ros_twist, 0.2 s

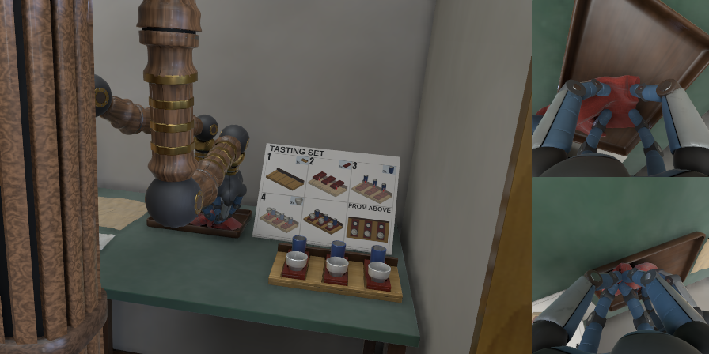R 603 -208 64, 31 21 -93, 81 45 37, 0, tips 0 -9 179, 13 3 179, -4 10 178, -13 -1 180. L 711 -130 29, 0 0 -100, 34 94 0, 55, tips 0 37 179, 37 0 179, 0 -38 179, -37 0 179. Base. Camera -776 -558 617, 95 14 -28, 17 -98 6

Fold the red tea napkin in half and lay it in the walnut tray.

right_twist: {linear: {x: 0.000, y: 0.000, z: 0.000}, angular: {x: 0.00, y: 0.00, z: 0.00}}
right_gripper: {position: 0.000}
right_thumb: {thumb_x: 0.000, thumb_y: 0.000, thumb_z: 0.000}
right_index: {index_x: 0.000, index_y: 0.000, index_z: 0.000}
right_middle: {middle_x: 0.000, middle_y: 0.000, middle_z: 0.000}
right_ring: {ring_x: 0.000, ring_y: 0.000, ring_z: 0.000}
left_twist: {linear: {x: 0.000, y: 0.000, z: -0.016}, angular: {x: 0.00, y: 0.00, z: 0.00}}
left_gripper: {position: 0.055}
left_thumb: {thumb_x: 0.000, thumb_y: 0.000, thumb_z: 0.000}
left_index: {index_x: 0.000, index_y: 0.000, index_z: 0.000}
left_middle: {middle_x: 0.000, middle_y: 0.000, middle_z: 0.000}
left_ring: {ring_x: 0.000, ring_y: 0.000, ring_z: 0.000}
cmd_vel: {linear: {x: 0.000, y: 0.000}, angular: {z: 0.00}}
